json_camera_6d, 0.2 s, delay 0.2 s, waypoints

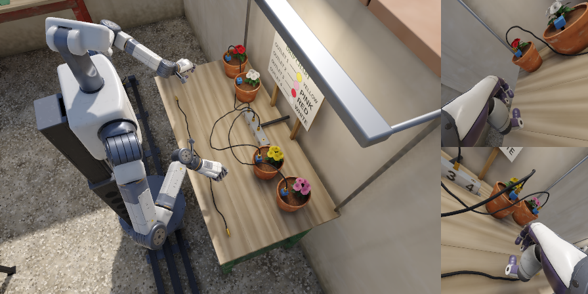R -12 136 1295, 22 60 77, 97 -8 -22, 15, tips 17 26 106, 17 68 108, 6 43 74, -10 40 66, -22 40 59. L -171 -402 1573, 9 24 97, -67 74 -12, 15, tips 17 -26 106, 17 -68 108, 6 -43 74, -9 -41 66, -21 -39 59. Base. Camera 1285, 0 -50 -86
{"right": {"position": [-0.012, 0.136, 1.295], "rotation": [0.072, -0.800, 0.596, 0.973, -0.075, -0.218], "gripper": 0.015, "thumb": [0.017, 0.026, 0.106], "index": [0.017, 0.068, 0.108], "middle": [0.006, 0.043, 0.074], "ring": [-0.010, 0.040, 0.066], "little": [-0.022, 0.040, 0.059]}, "left": {"position": [-0.171, -0.402, 1.573], "rotation": [0.741, 0.633, -0.225, -0.665, 0.737, -0.116], "gripper": 0.015, "thumb": [0.017, -0.026, 0.106], "index": [0.017, -0.068, 0.108], "middle": [0.006, -0.043, 0.074], "ring": [-0.009, -0.041, 0.066], "little": [-0.021, -0.039, 0.059]}, "base": [0.000, 0.000, 0.000]}

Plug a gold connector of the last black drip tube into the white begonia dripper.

{"right": {"position": [0.011, 0.249, 1.237], "rotation": [-0.106, -0.592, 0.799, 0.977, -0.213, -0.029], "gripper": 0.015, "thumb": [0.017, 0.026, 0.106], "index": [0.017, 0.068, 0.108], "middle": [0.006, 0.043, 0.074], "ring": [-0.010, 0.041, 0.066], "little": [-0.021, 0.040, 0.058]}, "left": {"position": [-0.216, -0.355, 1.580], "rotation": [0.521, 0.853, -0.018, -0.848, 0.515, -0.127], "gripper": 0.015, "thumb": [0.017, -0.025, 0.106], "index": [0.017, -0.068, 0.107], "middle": [0.006, -0.043, 0.073], "ring": [-0.010, -0.041, 0.064], "little": [-0.021, -0.039, 0.059]}, "base": [0.000, 0.000, 0.001]}
